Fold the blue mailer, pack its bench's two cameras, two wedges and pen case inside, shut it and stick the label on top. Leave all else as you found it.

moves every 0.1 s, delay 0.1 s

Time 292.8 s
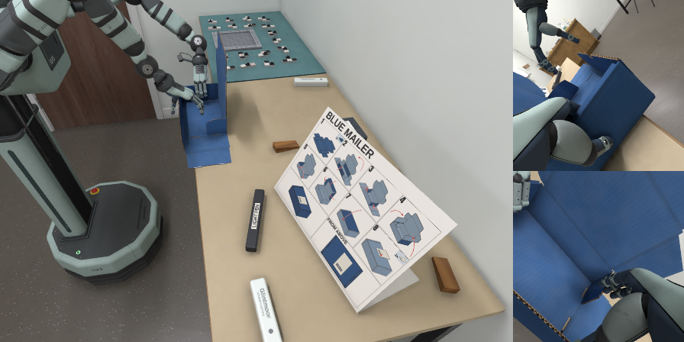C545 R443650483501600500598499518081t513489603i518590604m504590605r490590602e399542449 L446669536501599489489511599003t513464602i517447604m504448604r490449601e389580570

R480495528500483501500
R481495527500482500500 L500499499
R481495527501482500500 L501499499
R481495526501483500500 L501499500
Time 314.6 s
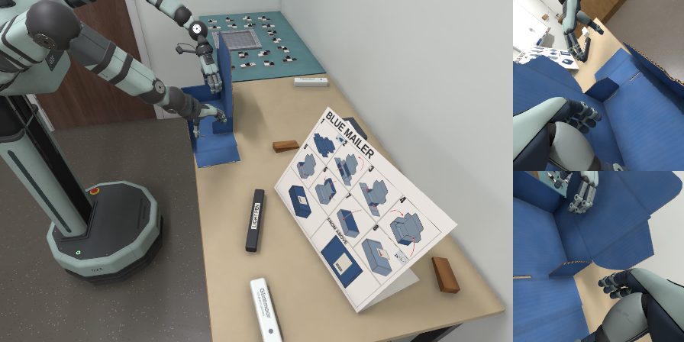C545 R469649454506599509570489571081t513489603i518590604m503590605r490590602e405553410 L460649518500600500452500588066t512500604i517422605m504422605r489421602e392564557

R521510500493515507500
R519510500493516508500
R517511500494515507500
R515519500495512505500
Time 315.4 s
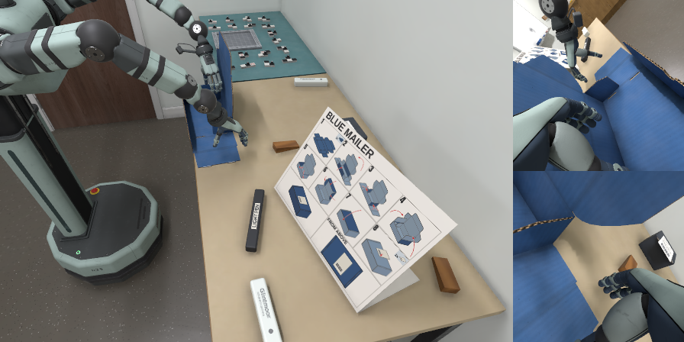C545 R483667453487599494590514540081t513489603i518590604m503590605r490590602e414570428 L460649518500600500452500588066t512500604i517422605m504422605r489421602e391564557

hold
R496505499m500500501
hold
Rm501499502
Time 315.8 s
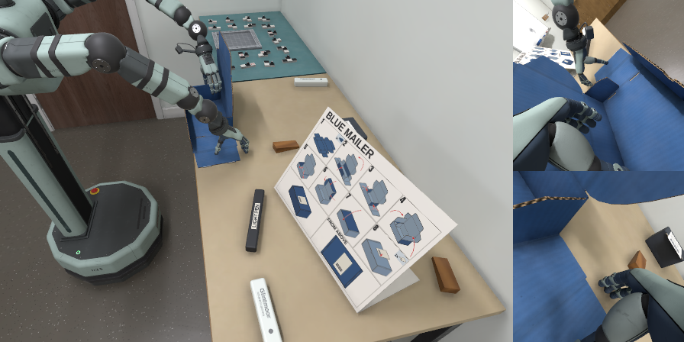C545 R484673453489599495591512540081t513489603i518590604m503590604r490590602e415576429 L460649518500600500452500588066t512500604i517422605m504422605r489421602e391564557

hold
R495504498
R486503496
R478502494
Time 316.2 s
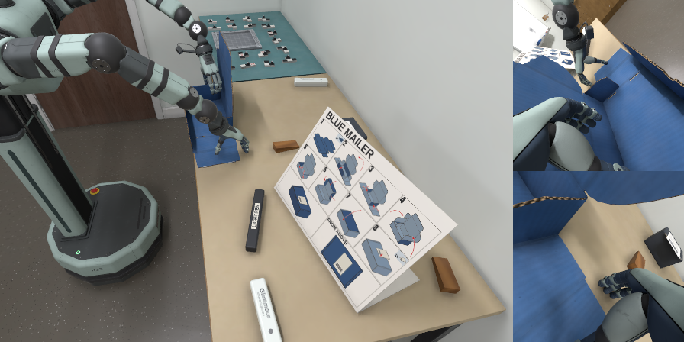C545 R484673453490599495591512540081t513489603i518590604m503590605r490590602e415575429 L460649518500600500452500588066t512500604i517422605m504422605r489421602e392564557

R473502492m501496502
R473499492m501493502
R482483494m500492502e495481491
R492468496500498501500m500493501e493476490
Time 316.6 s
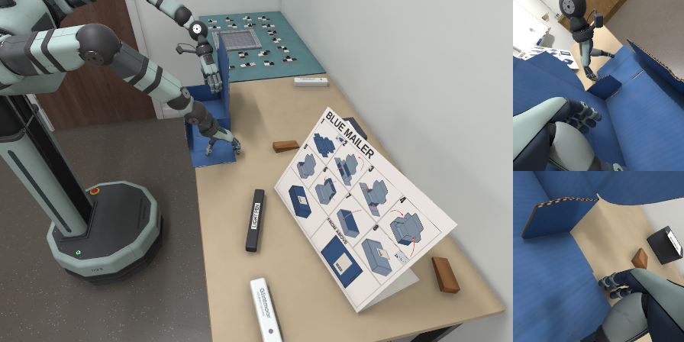C545 R474672451488599495591513540081t513489603i518590604m504591606r490590602e413566424 L460649518500600500452500588066t512500604i517422605m504422605r489421602e391564557

R491470496503493497500m500499500
R484481494505489493500m500502499
R479486491506487492500
R476487490507486492500
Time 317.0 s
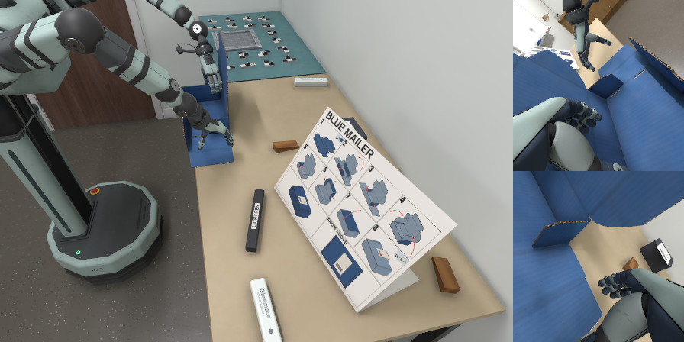C545 R471662449494600498587506549081t513489603i518590604m504588606r490590602e410558418 L460649518500600500452500588066t512500604i517422605m504422605r489421602e391564557

R475487490508486491500
R475487490508486491500
R476487491507486492500
R478487492506487492500
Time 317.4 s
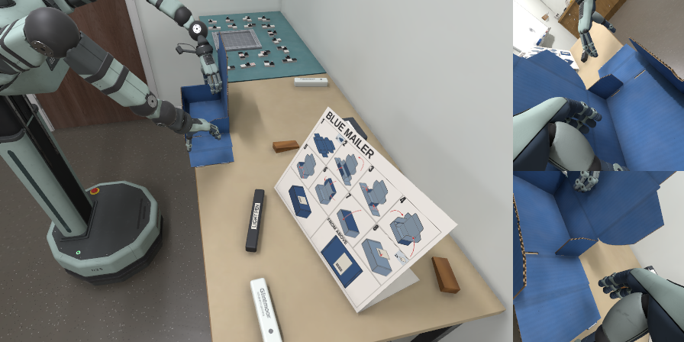C545 R461656445508599509574489566081t513489603i518590604m504590605r490590602e404554403 L460649518500600500452500588066t512500604i517422605m504422605r489421602e391564557

R485492495504492495500
R494497499
R499499501500499500500
hold
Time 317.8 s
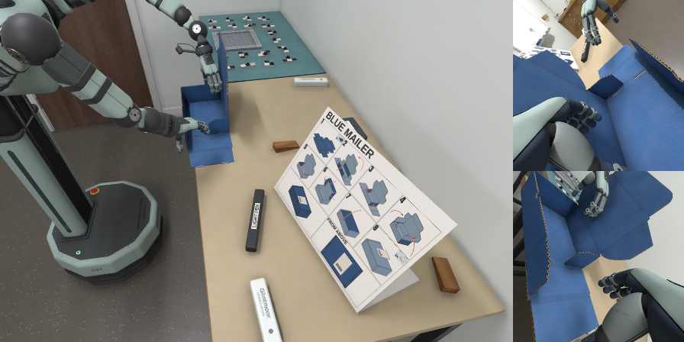C545 R455652443514598516564479574081t513489603i518590604m504590605r490590602e400554396 L460649518500600500452500588066t512500604i517422605m504422605r489421602e392564557

hold
hold
hold
R498499501
R498499502
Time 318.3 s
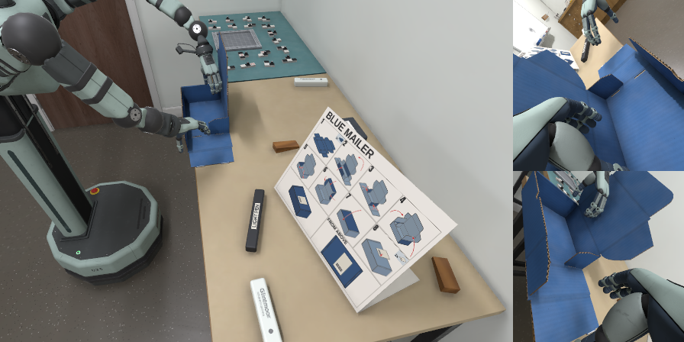C545 R455652443514598516564479574081t513489603i518590604m504590605r490590602e400554396 L460649518500600500452500588066t512500604i517422605m504422605r489421602e392564557

hold
hold
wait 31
R498498502500501501500t500502501i500498501 L499501499t500499500
R492496512500503505500t500509501i500492501m500496500r500496500 L501510494500503500500t500503500i500497500m500497500r500497500
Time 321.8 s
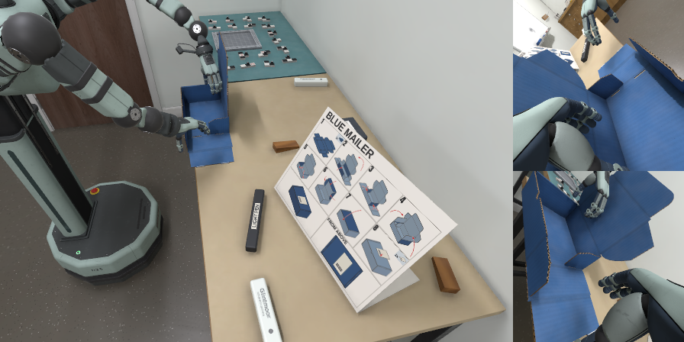C545 R455652443513598516564479574081t513489603i518590604m504590605r490590602e400554396 L460649518500600500452500588066t512500604i517422605m504422605r489421602e392564557

R486494523499506509500t500510501i500490501m500493500r500493500 L504521490500506500500t500506500i500493500m500493500r500493500
R484493527498507511500m500490500r500490500 L503530494500505500500t500508500i500493500m500492501r500492500
R484492528499507512500t500505500i500495500m500490500r500490500 L500533499
R483493527499507512500t500504500i500496500m500495500r500496500 L498534501m500498500
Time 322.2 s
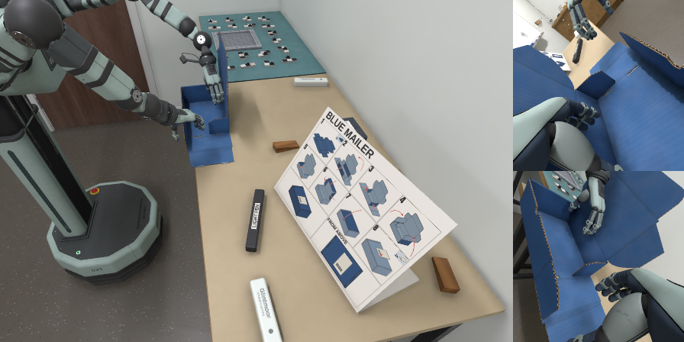C545 R448650454499599514573491567067t513500604i518579605m504580605r490580602e400547404 L462662515499600500458500591081t512508604i517414605m503414606r489414602e395575553

R483495525499507510500i500499500m499500500r500496500 L498531500
R489506516499504506500t500508500i500496500m500499500 L498522500
R496518507t500501500i500499500m500498500 L499512500
R499525503m500497500 L500507500
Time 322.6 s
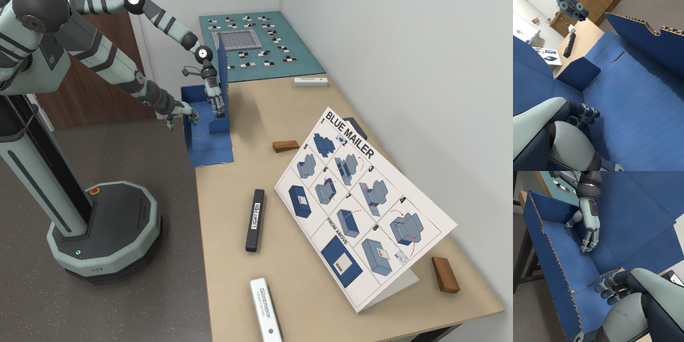C545 R443651462489599513578500563060t513505604i518576605m503578605r490577602e401545410 L462672515500600500458500591081t512508604i517414605m503414605r489413602e396583552

R499525502 L499507500
R500524503 L498506500
R501523505500499500500 L498507501
R508519509500498500500 L498510501
